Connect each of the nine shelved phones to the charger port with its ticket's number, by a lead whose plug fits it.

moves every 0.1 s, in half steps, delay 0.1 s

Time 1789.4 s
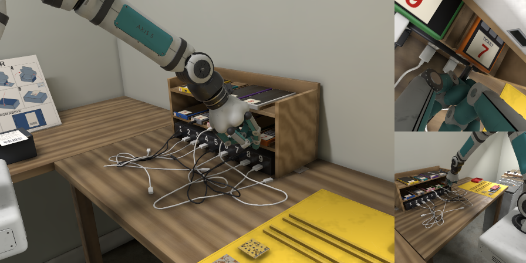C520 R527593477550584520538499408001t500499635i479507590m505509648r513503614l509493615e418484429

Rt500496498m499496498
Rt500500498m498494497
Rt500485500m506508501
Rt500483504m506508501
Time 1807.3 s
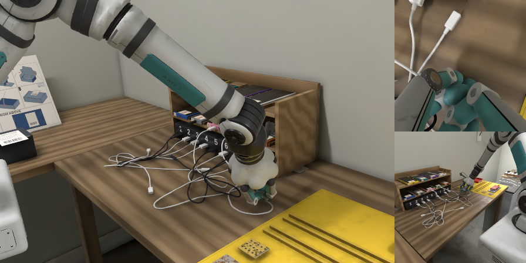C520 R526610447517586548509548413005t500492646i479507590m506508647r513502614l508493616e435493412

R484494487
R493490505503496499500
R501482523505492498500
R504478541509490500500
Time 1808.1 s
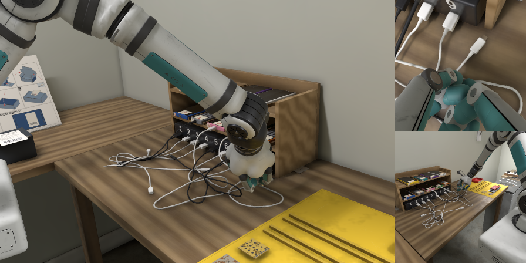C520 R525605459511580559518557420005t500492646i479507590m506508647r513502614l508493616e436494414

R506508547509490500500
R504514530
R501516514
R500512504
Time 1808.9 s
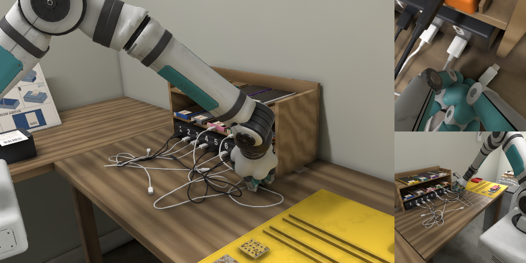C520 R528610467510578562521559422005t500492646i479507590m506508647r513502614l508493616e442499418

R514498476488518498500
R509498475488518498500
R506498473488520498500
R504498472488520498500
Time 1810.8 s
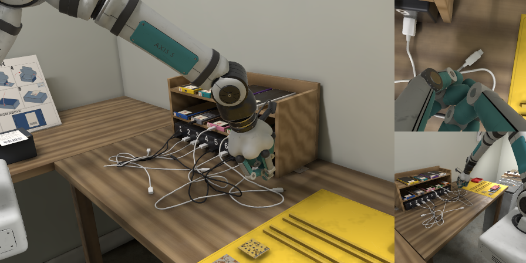C520 R530601453529592528490532406005t500492646i479507590m506508646r513502614l508493616e428488419

hold
hold
R509504496505500503500
R522512494513498505500
R535522490518498508500
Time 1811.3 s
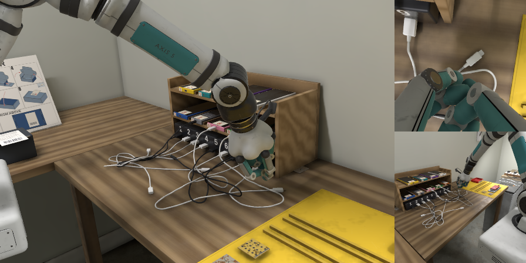C520 R532602453527591530490534407005t500492646i479507590m506508646r513502614l508493616e431490419

R543526489522498510500
R535524490520498509500
R523522492513498505500
R509518496506500501500
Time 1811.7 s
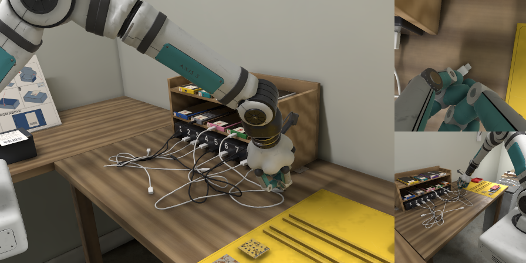C520 R540607452520588544489546412005t500492646i479507590m506508646r513502614l508493616e441499416

R502514497
R496508495
R489504491
R480500487
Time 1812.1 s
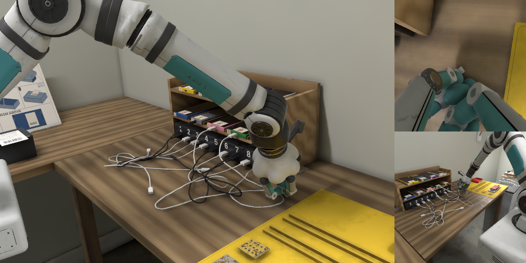C520 R540610451520587545489548413005t500492646i479507590m506507646r513502614l508493616e442499415

R475498484m500502501
R471498482m500503501
R470498481m500504501
R472498480m500505502
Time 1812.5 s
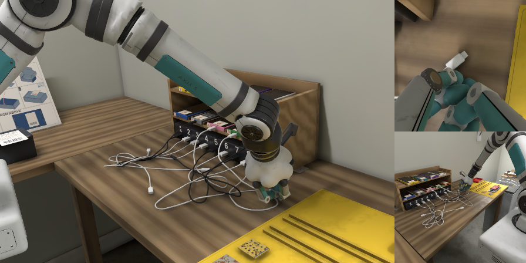C520 R535610447520587545489548413005t500492646i479507590m506507646r513502614l508493616e439496413

R475498484m500505502
R484494491
R495490502497502501500
R500482512488506500500m500501501
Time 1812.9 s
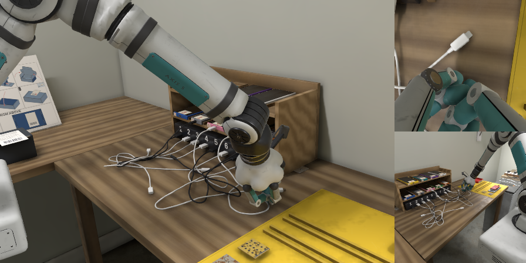C520 R531610444521587545488547413007t500492646i479507590m506511648r513502614l508493616e436494413

R503472523481510501500m500498499
R503464527476514503500m500496499
R503464527473516503500
R503468523478514502500m500498499
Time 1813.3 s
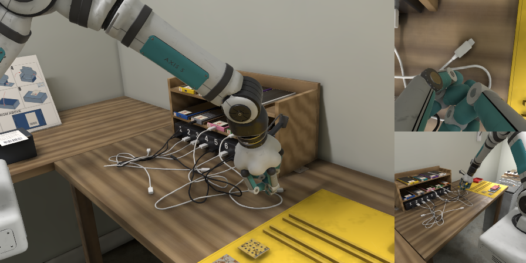C520 R531604449522593529480534408006t500492646i479507590m506510647r513502614l508493616e432491419

R501478514485510503500
R501488507492506502500
hold
hold
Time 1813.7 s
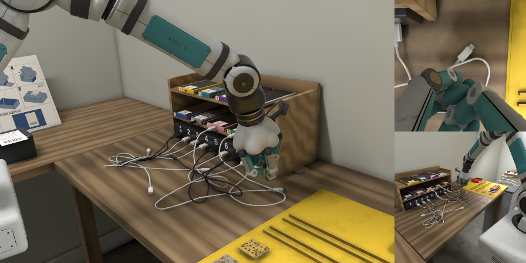C520 R532600452523596518474524407005t500492646i479507590m506508647r513502614l508493616e431490421

hold
R506490481491506500500t500503489i534489550m498497486r487502516l469496529
R514480462481512501500t500499487i596469561m501501490r486506517l402474529
R520476456477514501500t500494490i630458533m504505491r486510513l383470510
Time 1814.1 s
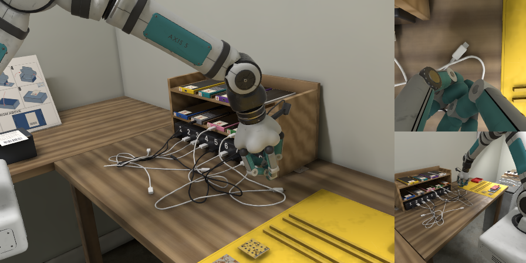C520 R533599449523596513471520406002t500490643i483504610m505507641r509504624l502492627e431490421

R518478460478514502500t500499490m504503492r487509506l397474500
R511484476487510499500t500493496i565480477m505503493r488513506l452490480
R503494490496504500500t500490498m504505495r489512504l485498490
Rt500489498i509497492m505508498r490510501l490498492
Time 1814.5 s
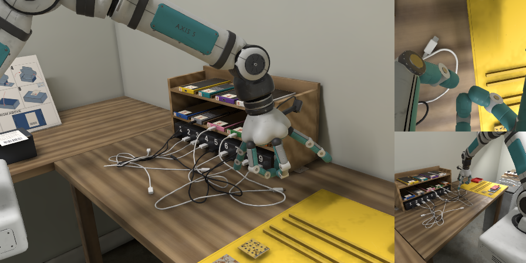C520 R537596442523597499463508408021t500481634i608465633m511515633r493516632l394465635e432491422

R498498499t500489499m506509500r490508501
hold
hold
Rr498501500
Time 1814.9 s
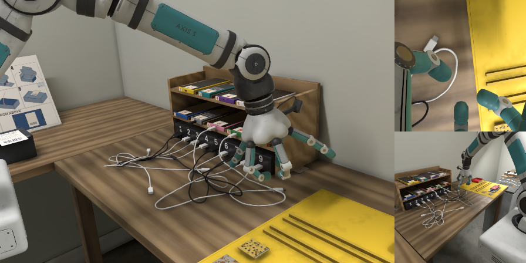C520 R537596442523597499463508408041t500471633i612463629m517523633r484523633l388463630e432491422

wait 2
Ri495502504r503495503l499500499
Ri480507514l512504509
Ri479507514r503496504l513504511
Ri479507512r500500505l521507515
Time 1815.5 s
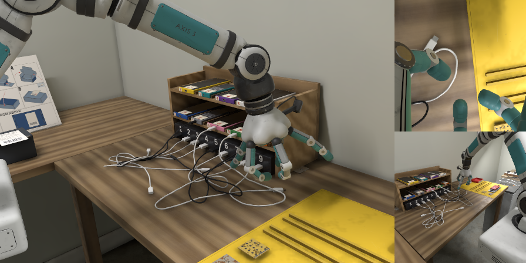C520 R537596442523597499463508408041t500470633i602467637m517524633r485520636l394465635e432491422

Ri477507510r498502505l522507513
Ri477508508r497504505l523507511
Ri477508506r497505505l523508509
Ri476508504r497505505l519506506
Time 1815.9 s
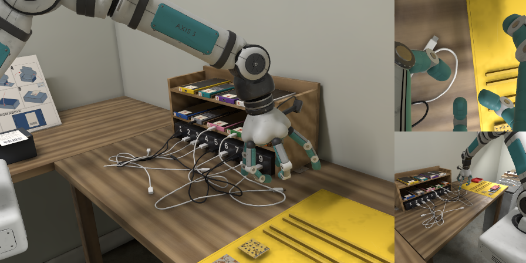C520 R537596442523597499463508408043t500470633i572477650m517524633r483524643l423475652e432491422

Ri476508502r497504504l517506504
Ri476508500l513504502
Ri477507498r499501501l509503501
Ri477507496l507503500
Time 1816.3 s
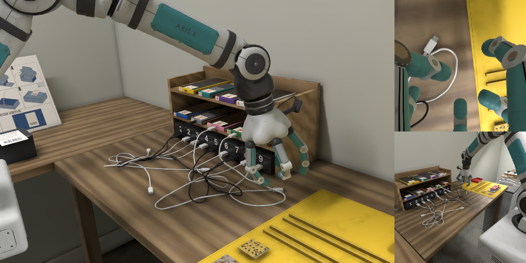C520 R537596442523597499463508408046t500471633i547485652m517524633r480528646l439480655e432491422

Ri478507494l507502499
Ri478507492l507502499
Ri479507490l507502499
Ri480506489l507503498
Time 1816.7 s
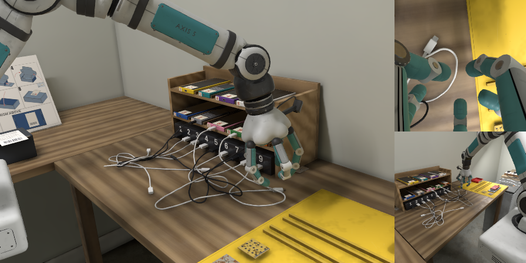C520 R537596442523597499463508408047t500470633i517494643m517524633r480528647l448483654e432491422

Ri482506487l507503498
Ri483506486l507502498
Ri484505485l507502497
Ri486505484l507502497
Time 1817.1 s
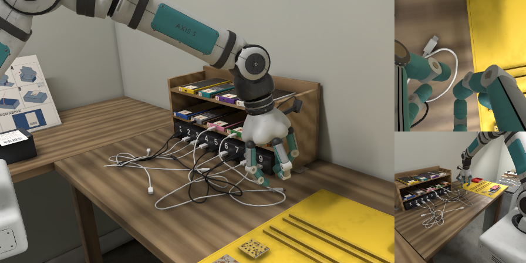C520 R537596442523597499463508408047t500470633i496501627m517524633r480528647l457486652e432491422

Ri487504483l507502497
Ri489504482l507502496
Ri491503483
Ri495502486
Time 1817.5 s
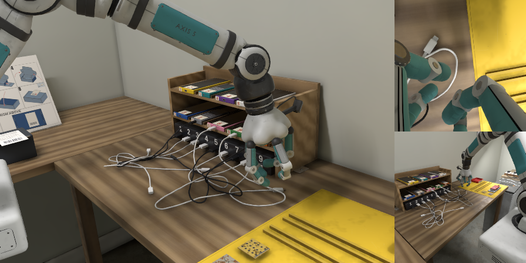C520 R537596442523597499463508408047t500470633i483506609m517524633r480528647l465489648e432491422

Ri498500489
Ri500500492
Ri501500494
hold
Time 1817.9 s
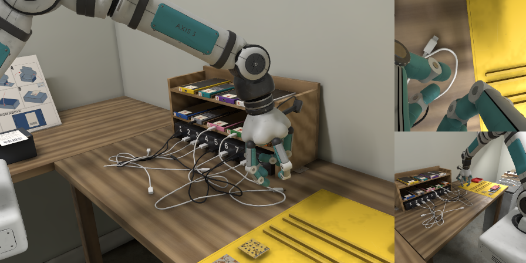C520 R537596442523597499463508408047t500470633i480507595m517524633r480528647l467489647e432491422

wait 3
Rr506491500l510503500
Rr506492502l510503502
Rr512483491l520507491
Rr513483490l520507490
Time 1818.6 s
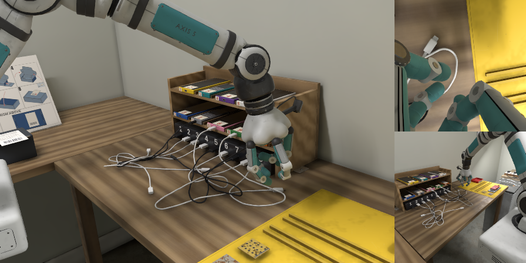C520 R537596442523597499463508408039t500470633i480507593m517524633r486519646l478493647e432491422

Rr512483489l520507489
Rr511485487l518506487
Rr510485486l517506486
Rr508485485l516508485
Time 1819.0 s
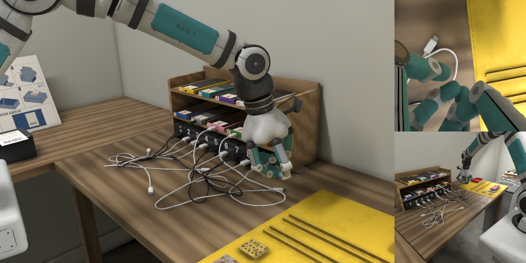C520 R537596442523597499463508408028t500470633i480507593m517524633r500506635l497495636e432491422

Rr505484484l514509484
Rr504484484l513511484
Rr502484484l512512483
Rr501484483l511512483
